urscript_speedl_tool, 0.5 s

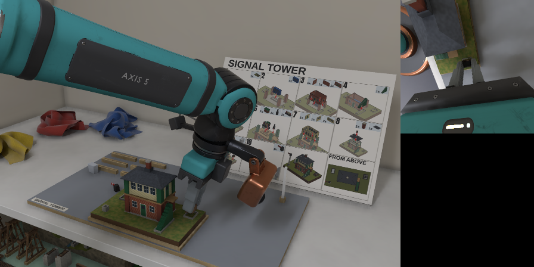R -8 394 648, -24 97 11, 44 0 90, 19. Camera 450, 1 36 93, 100 -2 0

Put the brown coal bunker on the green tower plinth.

speedl(in_tool([-0.003, 0.000, 0.011, 0.00, 0.00, 0.00]), a=5)
rq_move(230)
